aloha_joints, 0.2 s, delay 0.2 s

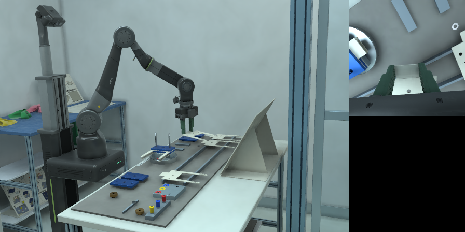R joints -31 33 90 0 57 56, 496 187 122, 0 0 -100, 43 90 0, 39. Torso joints 468. Base. Camera 1189 -1470 585, -41 89 -21, 91 41 -4
[-0.541, 0.584, 1.566, 0.003, 0.993, 0.983, 0.36, 0.468, 0.000, 0.000, 0.000]

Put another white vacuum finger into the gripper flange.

[-0.525, 0.487, 1.619, -0.003, 1.031, 1.264, 0.00, 0.468, 0.000, 0.000, 0.000]
